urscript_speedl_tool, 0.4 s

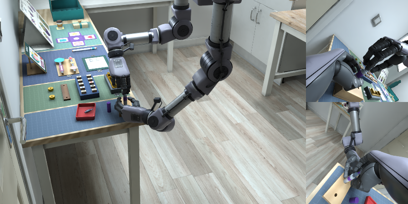R -118 732 1272, 0 100 0, 33 0 -94, 25, tips 15 27 124, 22 67 125, 5 67 125, -11 40 66, -27 38 59. L -117 778 1261, -34 0 94, 94 0 34, 26, tips 15 -26 124, 22 -68 126, 5 -67 125, -11 -40 66, -27 -38 59. Base. Camera 854, 0 53 85, 100 -1 0

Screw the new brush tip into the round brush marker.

speedl(in_tool([0.000, 0.000, 0.000, 0.00, 0.00, 0.00]), a=5) # right
rq_move(188) # right
set_thumb([0.000, 0.000, 0.000]) # right
set_index([0.000, 0.000, 0.000]) # right
set_middle([0.000, 0.000, 0.000]) # right
set_ring([0.000, 0.000, 0.000]) # right
set_little([0.000, 0.000, 0.000]) # right
speedl(in_tool([0.000, 0.000, 0.000, 0.00, 0.00, 0.00]), a=5) # left
rq_move(216) # left
set_thumb([0.000, -0.014, 0.000]) # left
set_index([-0.004, 0.021, 0.000]) # left
set_middle([0.000, 0.013, 0.000]) # left
set_ring([0.000, 0.000, 0.000]) # left
set_little([0.000, 0.000, 0.000]) # left
set_base([0.000, 0.000, 0.000])
